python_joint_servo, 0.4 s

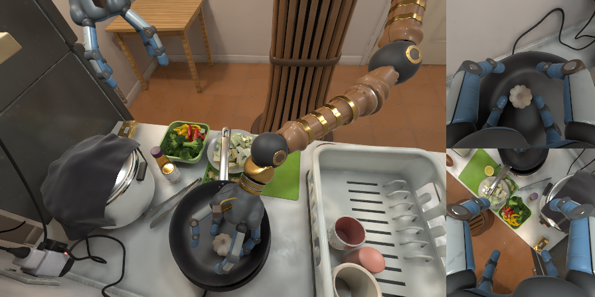R joints 72 86 -62 101 -85 105 -60, 648 -476 403, 17 17 -97, 0 -99 -17, 164, tips 0 -94 179, 90 0 179, 0 90 179, -90 0 179. L joints -3 63 -65 51 -148 45 -16, 983 -208 110, 68 -36 -64, 7 -84 54, 99, tips 0 59 179, 58 0 179, 0 -60 179, -60 0 179. Torso joints 381. Camera 1065 -93 686, -54 -24 -81, -23 96 -13
right.servo_j([1.256, 1.496, -1.079, 1.763, -1.488, 1.829, -1.041])
right.gripper.move(0.164)
right.move_thumb(0.000, -0.094, 0.179)
right.move_index(0.090, 0.000, 0.179)
right.move_middle(0.000, 0.090, 0.179)
right.move_ring(-0.090, 0.000, 0.179)
left.servo_j([-0.057, 1.107, -1.128, 0.889, -2.581, 0.778, -0.285])
left.gripper.move(0.099)
left.move_thumb(0.000, 0.059, 0.179)
left.move_index(0.058, 0.000, 0.179)
left.move_middle(0.000, -0.060, 0.179)
left.move_ring(-0.060, 0.000, 0.179)
torso.move(0.381)

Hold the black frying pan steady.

right.servo_j([1.289, 1.480, -1.129, 1.806, -1.432, 1.703, -1.117])
right.gripper.move(0.137)
right.move_thumb(0.000, -0.082, 0.179)
right.move_index(0.073, 0.000, 0.179)
right.move_middle(0.000, 0.073, 0.179)
right.move_ring(-0.073, 0.000, 0.179)
left.servo_j([-0.055, 1.112, -1.123, 0.899, -2.581, 0.791, -0.286])
left.gripper.move(0.098)
left.move_middle(0.000, -0.059, 0.179)
left.move_ring(-0.060, -0.001, 0.179)
torso.move(0.386)
